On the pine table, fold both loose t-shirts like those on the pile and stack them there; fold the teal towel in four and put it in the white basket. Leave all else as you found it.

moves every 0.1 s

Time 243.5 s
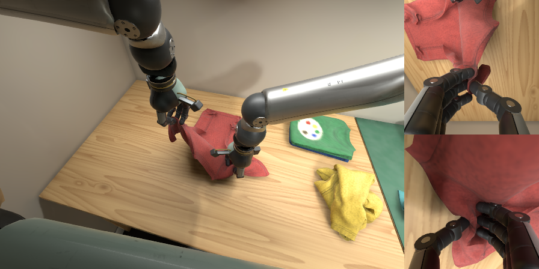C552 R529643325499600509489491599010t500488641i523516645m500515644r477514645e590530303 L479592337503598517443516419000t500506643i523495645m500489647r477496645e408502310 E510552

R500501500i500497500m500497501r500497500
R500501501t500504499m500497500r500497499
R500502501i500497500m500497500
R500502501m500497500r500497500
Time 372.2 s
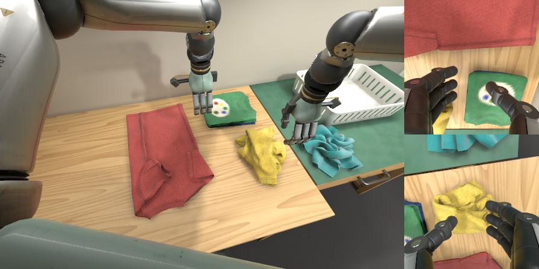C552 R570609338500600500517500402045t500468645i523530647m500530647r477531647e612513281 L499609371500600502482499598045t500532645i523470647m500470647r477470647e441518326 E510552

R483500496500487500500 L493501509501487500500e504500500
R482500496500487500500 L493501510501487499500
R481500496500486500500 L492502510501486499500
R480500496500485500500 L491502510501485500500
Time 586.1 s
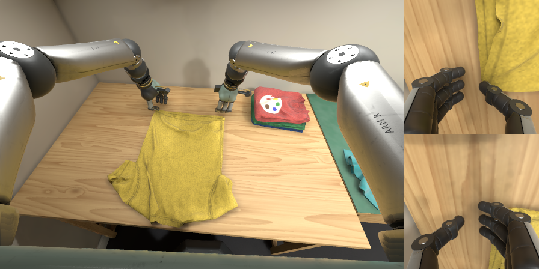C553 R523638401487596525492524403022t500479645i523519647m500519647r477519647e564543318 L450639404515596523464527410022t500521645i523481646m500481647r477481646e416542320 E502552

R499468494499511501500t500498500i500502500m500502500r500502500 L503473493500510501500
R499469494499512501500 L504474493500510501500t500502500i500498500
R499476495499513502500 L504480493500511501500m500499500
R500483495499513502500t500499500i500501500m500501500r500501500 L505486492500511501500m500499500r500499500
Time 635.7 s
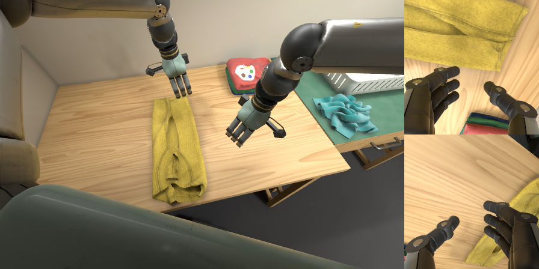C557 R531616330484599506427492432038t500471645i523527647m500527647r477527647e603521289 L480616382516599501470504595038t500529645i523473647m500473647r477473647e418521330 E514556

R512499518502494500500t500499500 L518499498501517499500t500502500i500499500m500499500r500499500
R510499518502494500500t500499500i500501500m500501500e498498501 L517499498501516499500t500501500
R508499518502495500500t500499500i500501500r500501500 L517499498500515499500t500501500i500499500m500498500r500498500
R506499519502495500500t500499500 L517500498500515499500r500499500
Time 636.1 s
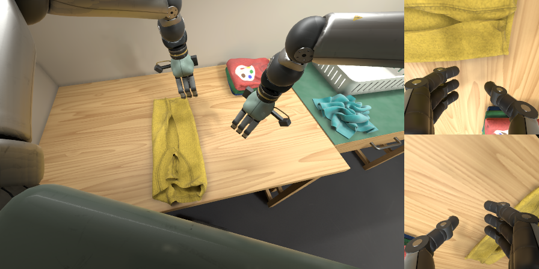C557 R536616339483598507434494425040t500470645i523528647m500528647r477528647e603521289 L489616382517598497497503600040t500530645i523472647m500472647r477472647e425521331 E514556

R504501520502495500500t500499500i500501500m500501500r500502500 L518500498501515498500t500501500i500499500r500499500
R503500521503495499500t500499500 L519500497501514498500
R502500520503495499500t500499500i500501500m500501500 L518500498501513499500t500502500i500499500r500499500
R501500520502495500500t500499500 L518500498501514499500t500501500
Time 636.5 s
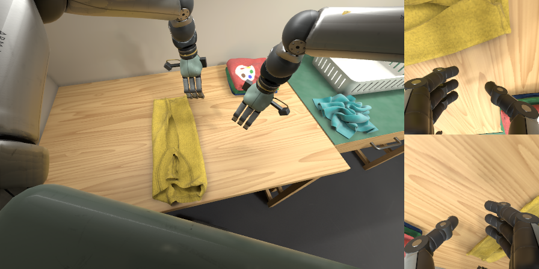C557 R537616349483598509441497420042t500470645i523529647m500529647r477529647e600521291 L497617381518598495519502598042t500531645i523471647m500471647r477471647e432521332 E514556

R501500519502495500500t500499500i500501500m500501500 L518500497501513499500t500501500i500499500m500499500r500499500
R501500519502495500500t500499500 L517500498501512500500
R501500519502495500500t500499500i500501500m500501500r500501500 L517500498500512500500t500501500i500499500r500499500
R501500519502496500500t500499500 L517500498500512499500
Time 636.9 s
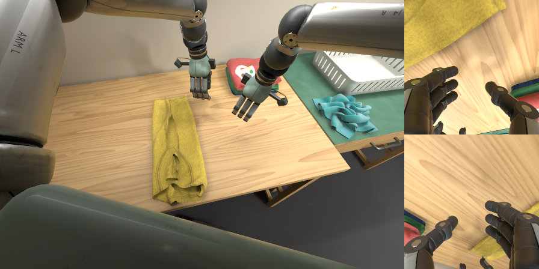C557 R538617358482598510447499415043t500469645i523530647m500530647r477530647e596522294 L504617381518598492538501593043t500531645i523470647m500470647r477470647e440521333 E514556

R501500517502496500500t500498500i500501500m500501500 L516500497501512499500t500502500i500499500m500499500r500499500
R501500515502496500500t500499500 L514500497501511499500t500501500i500499500
R501499509 L508499498500507499500e511507502
L502499499500502500500
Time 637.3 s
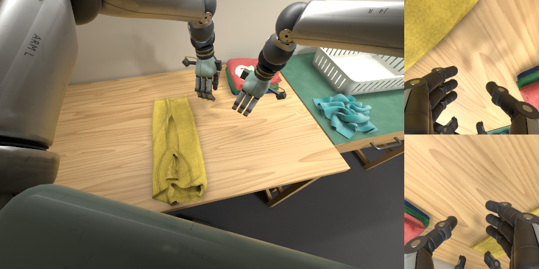C557 R538617363482598511451500413045t500468645i523530647m500530647r477530647e592523296 L509617380518598490550500587045t500532645i523470647m500470647r477470647e446522333 E514556

R500499500
hold
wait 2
B501499503
B504494512
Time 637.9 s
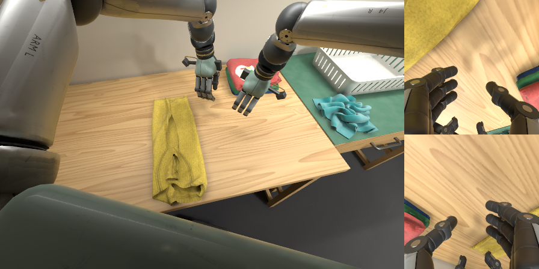C557 R538617364482598511450501413045t500468645i523530647m500530647r477530647e592523296 L509617380518598490549500587045t500532645i523470647m500470647r477470647e446522333 E514556

B509488524
R501500499 B514482536
B519477548
B522472557
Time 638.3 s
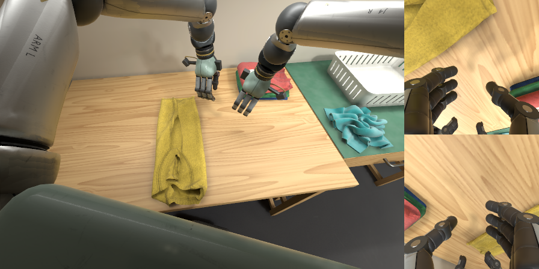C557 R538617364482598511450501413045t500468645i523530647m500530647r477530647e592523297 L509617381518598490549500587045t500532645i523470647m500470647r477470647e447522334 E514556

B525469564
L500499498 B527467570
B529465575
B530465575
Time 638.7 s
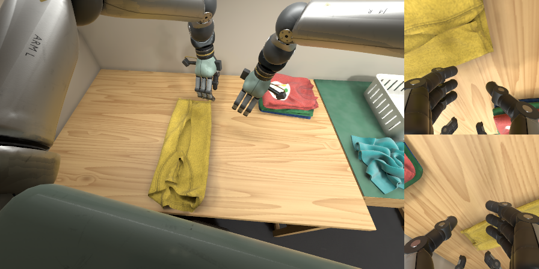C557 R538617364482598511450501413045t500468645i523530647m500530647r477530647e592523300 L509617380518598490549500587045t500532645i523470647m500470647r477470647e445522333 E514556

B530465574
B528466572
B525469566
B523472560
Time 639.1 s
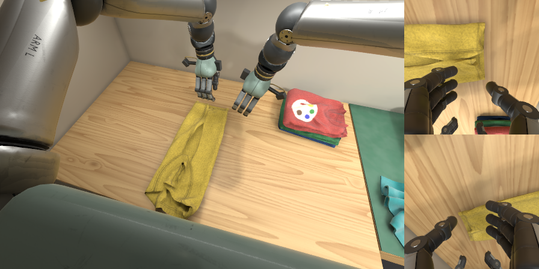C557 R538617363482598511450500413045t500468645i523530647m500530647r477530647e592523296 L509618380517598490549500587045t500532645i523470647m500470647r477470647e446522333 E514556

B519476549
B514482538
B510487528
B506493515
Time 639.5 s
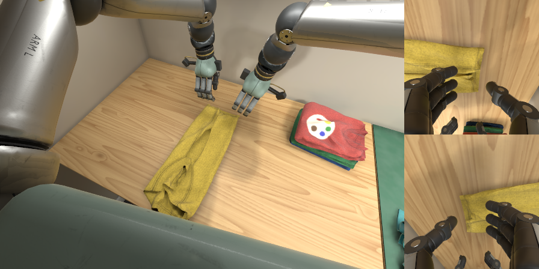C557 R538617363482598511450500413045t500468645i523530647m500530647r477530647e592523297 L509617380517598490549500587045t500532645i523470647m500470647r477470647e445522333 E514556

hold
hold
hold
hold
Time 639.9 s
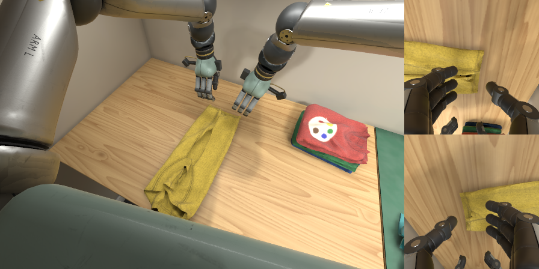C557 R538617363482598511450501413045t500468645i523530647m500530647r477530647e592523296 L509617380518598490549500587045t500532645i523470647m500470647r477470647e446522333 E514556

hold
E498500
E486500
E468500
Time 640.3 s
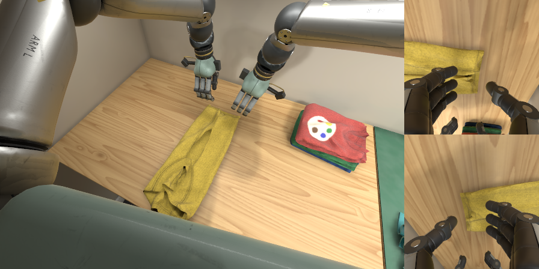C557 R536617364482598511452500412045t500468645i523530647m500530647r477530647e591523297 L507617380518598490548500588045t500532645i523470647m500470647r477470647e445522332 E513556

E457500
E464500
hold
hold
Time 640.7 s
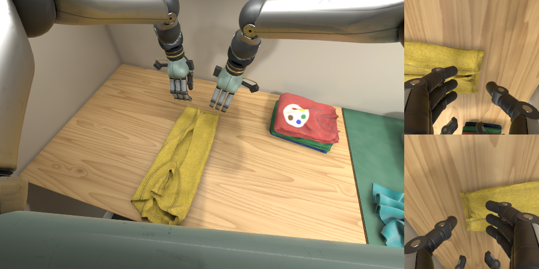C557 R517617368480598508465501406045t500468645i523530647m500530647r477530647e581523310 L486617380519598493535500594045t500532645i523470647m500470647r477470647e431522324 E505556

hold
hold
hold
hold
R499505502499500500500 L501505501
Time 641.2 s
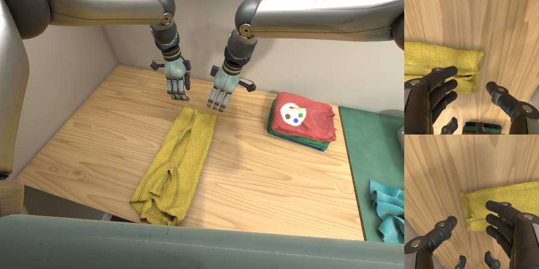C557 R514617369480598507466500406045t500468645i523530647m500530647r477530647e579523312 L483618380519598493533500594045t500532645i523470647m500470647r477470647e429522322 E504556

R497511505 L501511503499500501500
R495516508498499500500 L501515505498500501500
R495517509497499500500 L502515506498499501500
R495517509497499500500 L501517506498499501500
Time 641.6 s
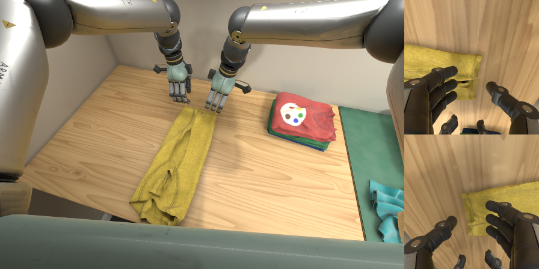C557 R513623372480598504467497406045t500468645i523530647m500530647r477530647e574528314 L483624382518598491532503595045t500532645i523470647m500470647r477470647e434527324 E504556

R495518508498499500500 L502517505498500501500
R496519506498500501500 L502519503498500501500e522525505
R499520503497500501500 L501519501498499501500
R500520501 L500520500498499501500
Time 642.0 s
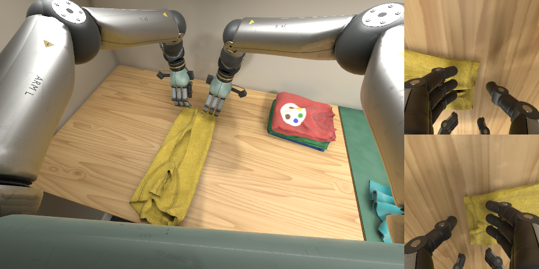C557 R511634375479598499468492406045t500468645i523530647m500530647r477530647e567535316 L484633384516598487531507595045t500532645i523470647m500470647r477470647e441535326 E504556

R500519500499500500500 L500518499498500501500
R501517499498500500500 L500517498
R500514498498500501500 L500515498499500501500
R499508498 L500508499
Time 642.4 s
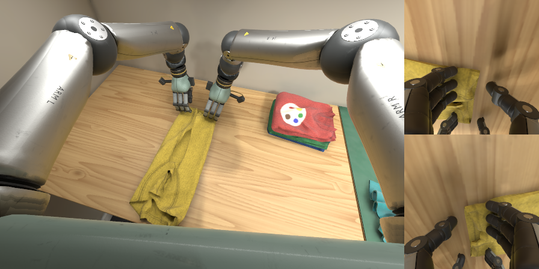C557 R511641375479598496468489406045t500468645i523530647m500530647r477530647e564540317 L484641384515598484532510594045t500532645i523469647m500470647r477470647e446542326 E504556

hold
L500499498
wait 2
Li500499500
L499500498
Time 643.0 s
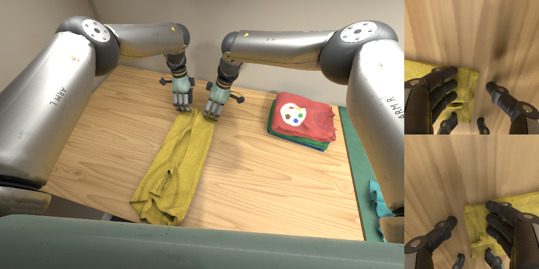C557 R511641375479598496468489406045t500468645i523530647m500530647r477530647e564541317 L484641385515598484532510594045t500532645i523469647m500470647r477470647e447543326 E504556

R500500499 L498500497
hold
hold
hold
hold
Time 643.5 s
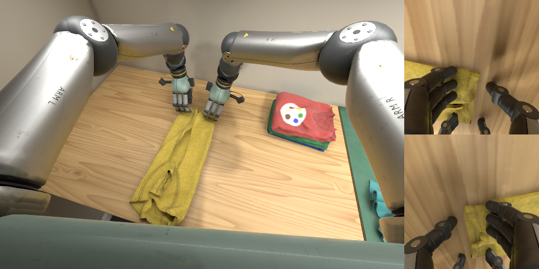C557 R511641375479598496468489406045t500468645i523530647m500530647r477530647e564541317 L484641384515598485532510594045t500532645i523469647m500470647r477470647e446542326 E504556

R500500499 L501500498
R500501498 L501502498
R500502498 L501503498
R500503498 L500502498
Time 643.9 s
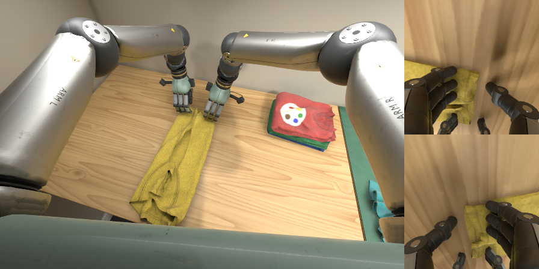C557 R511641376479598497468490406045t500468645i523530647m500530647r477530647e564541318 L484642385515598485532510594044t500532645i523469647m500470647r477470647e447543327 E504556

Rt500499500 L500503497499500500500t500501500
Rt500502500i500498500m500498500r500498500 Lt500499500i500502500m500502500r500502500
R499503497t500503499r500497499 L500503496t500497499m500502499
R499503496498500500500t500507499i500496499m500496499r500495499 L500503495498500501500t500494499i500503499m500504499r500504499
